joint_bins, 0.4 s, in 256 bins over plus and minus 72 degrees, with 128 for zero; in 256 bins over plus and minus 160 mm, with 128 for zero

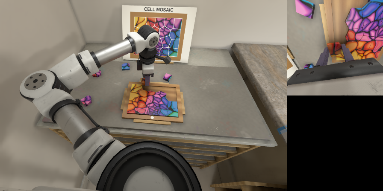R joints -61 93 83 113 85 95 28, 693 33 77, 1 1 -100, -99 -16 -1, 42. Torso joints 621. Base. Head 5 53. Camera 244 7 544, 60 5 -80, 9 -100 0

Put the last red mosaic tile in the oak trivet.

126 126 129 134 129 127 137 85 128 128 128 128 128 128
